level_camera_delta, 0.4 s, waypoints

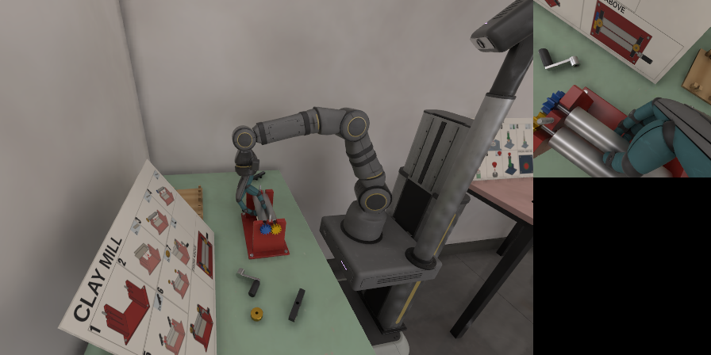R 0 439 599, 68 72 -12, -73 67 -13, 19, tips 13 23 104, 18 55 105, 3 55 106. Base. Camera 536, 2 48 88, 100 -5 0

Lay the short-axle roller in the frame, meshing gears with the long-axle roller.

R501502500500500500499t500499500m500500500 B500500500
